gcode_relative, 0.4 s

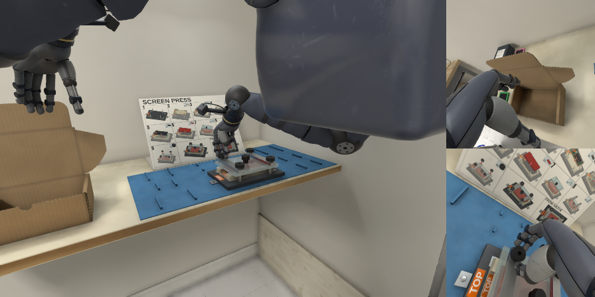R 539 -45 73, 0 0 -100, 99 -14 0, 23, tips 7 30 122, 24 69 125, 5 67 125, -11 43 56, -22 42 51. L 463 374 267, 0 0 -100, -81 -58 0, 96, tips 15 12 123, 21 -106 124, 4 -106 125, -13 -107 122, -28 -104 102. Camera -114 298 301, 85 -45 -27, -48 -88 -3

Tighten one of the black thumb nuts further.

T1 G91 G1 X-0.1 Y-4.4 Z9.9 A0.1 B0.0 C3.5 S35.8
T1 M100 (thumb) 6.7 -5.7 2.3
T1 M100 (index) 0.0 1.2 1.2
T1 M100 (middle) 1.9 8.8 1.9
T1 M100 (ring) 0.3 -1.7 7.0
T1 M100 (little) -1.0 -0.1 4.8
T2 G91 G1 X0.6 Y-0.6 Z0.0 A0.0 B0.0 C-0.1 S96.0
